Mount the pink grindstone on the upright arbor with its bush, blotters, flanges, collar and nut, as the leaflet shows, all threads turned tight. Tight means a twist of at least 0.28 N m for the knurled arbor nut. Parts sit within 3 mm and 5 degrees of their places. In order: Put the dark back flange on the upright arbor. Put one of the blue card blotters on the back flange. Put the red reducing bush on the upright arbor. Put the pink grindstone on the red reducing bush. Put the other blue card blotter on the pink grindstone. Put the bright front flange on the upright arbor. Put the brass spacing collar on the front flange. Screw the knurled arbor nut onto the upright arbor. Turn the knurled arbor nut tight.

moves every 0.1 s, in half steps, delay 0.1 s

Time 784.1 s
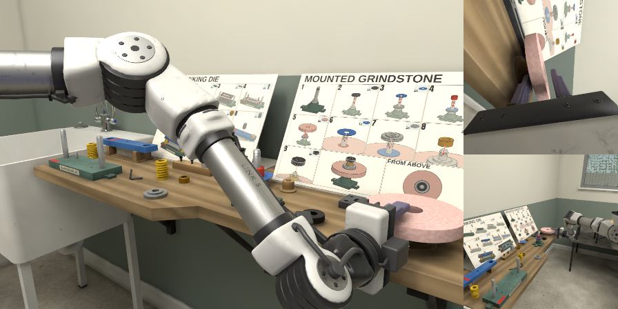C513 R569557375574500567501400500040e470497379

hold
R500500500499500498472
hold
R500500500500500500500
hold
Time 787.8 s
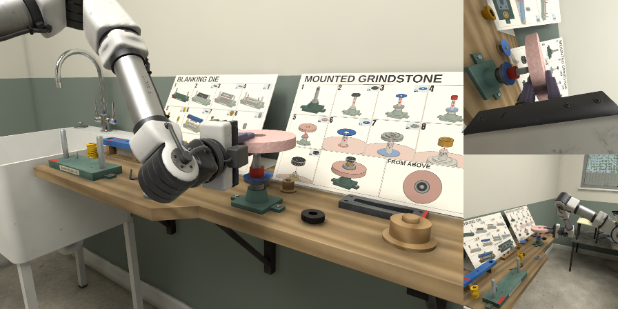C513 R512533416552501585501400501020e441465411

hold
hold
hold
R503516501505500497500
R504534503507500497500
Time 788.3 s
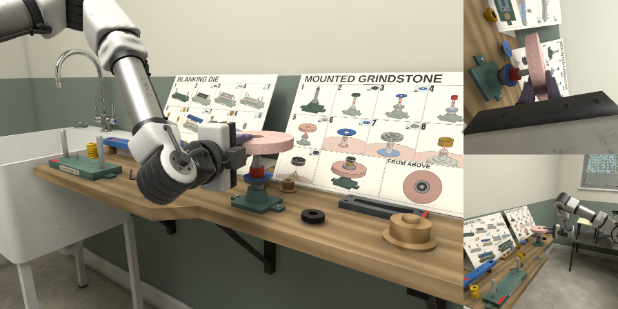C513 R512534416552501585501400501020e440465412

R504548503
R501544502
R498534501503498496500
R498522501
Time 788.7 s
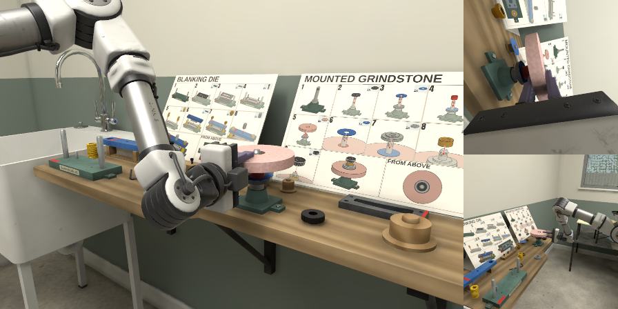C513 R512543416552499585500400499020e444473412

R500516500
R500516500
R498518501
R498516501
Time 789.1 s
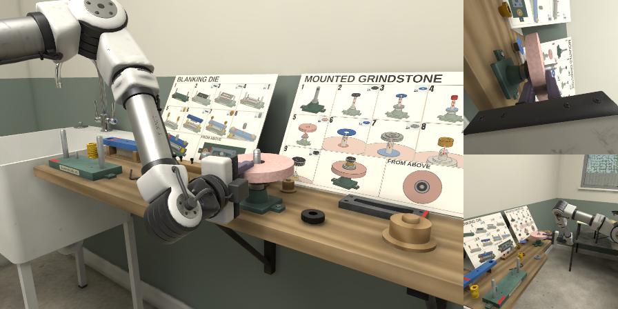C513 R512548416552499586499400499020e446477412

R499508498
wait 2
R500498500
hold
R500500500500502500518
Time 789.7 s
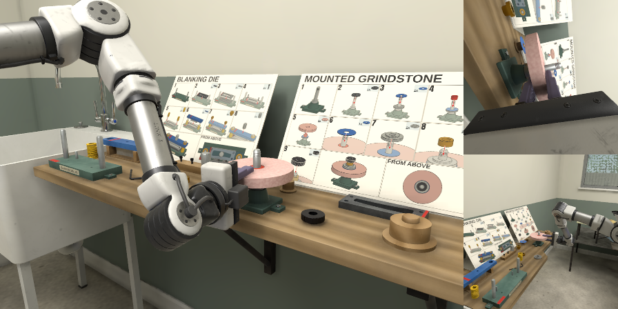C513 R512550416552498586499400499020e447480412

hold
R500500500500500500500
hold
hold
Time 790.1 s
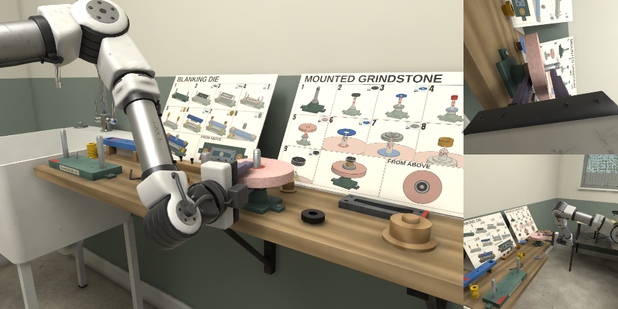C513 R512550416552499586499400499038e447479412

hold
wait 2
R485500476
R471500452
R464496437498504505500e513496485
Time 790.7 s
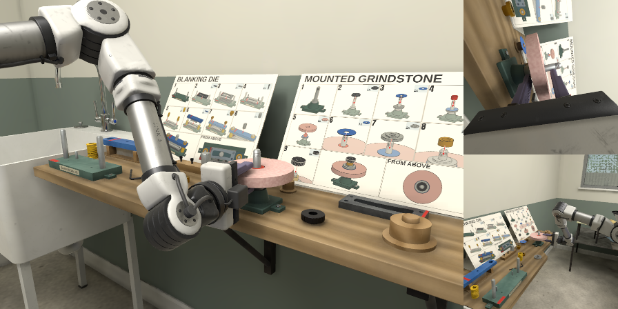C513 R511550415552498586499400499038e447480412

R467490443496506511500e513470476
R480476463491512519500e492436484
R494466483488516526500e466414498
R504458498486518531500e440408517
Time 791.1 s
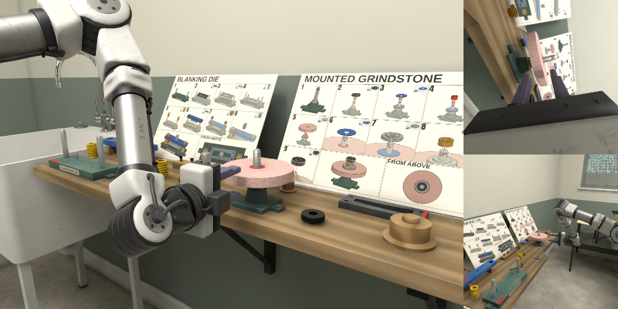C513 R505548404556505583506400502038e449474408

R504460500485518534500e421426534
R504462503485520534500e407446547
R504466505485520534536e399460554
R505468511485520534500e398476552
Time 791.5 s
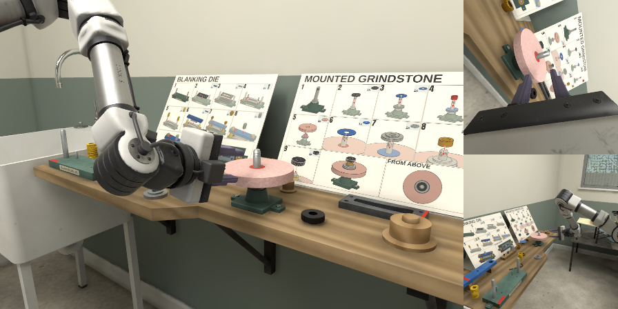C513 R506540404562526574529405510038e434459414

R507476519485520534500e399490549
R509482529484520532500e403504547
R510490535484520532500e412516543
R510494541484520532500e422528541
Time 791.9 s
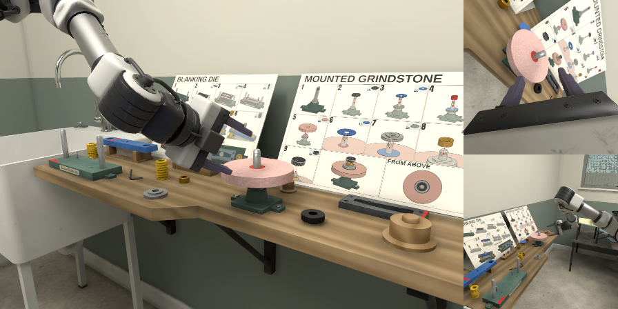C513 R507535407562549561552416514074e415457423

R510498546485520534500e436534534
R511498548487520533500e448540531
R509500549486520531500e462548527
R510500550484520532500e474554525
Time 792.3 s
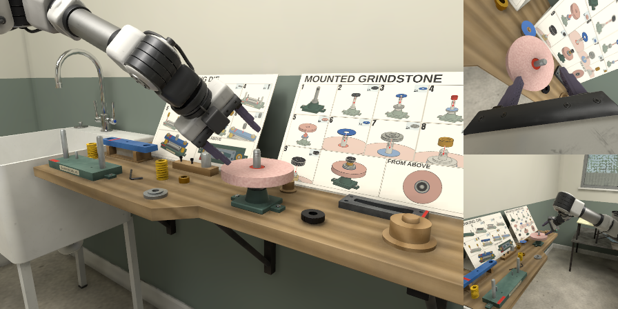C513 R509534416556568547571431514074e401463430

R510504550484522532500e491546518
R513506551484522532500e508528507
R516508552485520534500e522514501
R517512556485520534500
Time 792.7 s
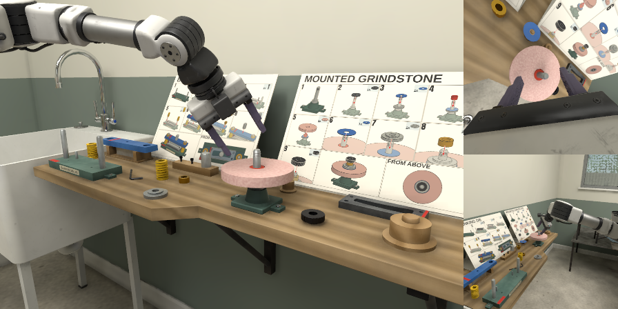C513 R511535426545584531586450510074e399472434

R519518560487520533500
R521524565487520533500
R524528566487520533500
R525532568484520532500
